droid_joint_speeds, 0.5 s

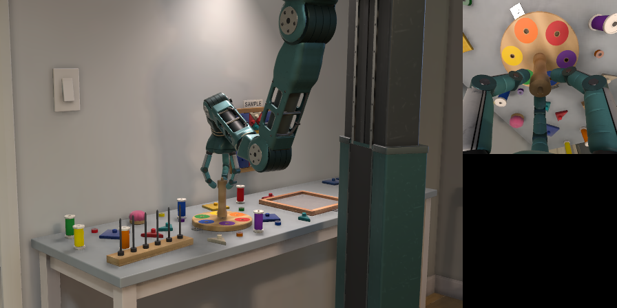R joints 73 17 103 -27 -90 -142, 161 -419 124, 0 1 -100, 47 88 1, 34, tips 0 -25 152, 22 13 152, -22 13 152. Torso joints 696. Base. Camera 650 1326 481, -28 -95 -15, -96 28 1

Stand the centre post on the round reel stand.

[-0.05, 0.04, -0.06, -0.19, -0.12, 0.27, 0.94, 0.000, 0.030, -0.016, -0.040, -0.025, -0.024, 0.041, -0.024, -0.025, 0.000, 0.000, 0.000, 0.000]
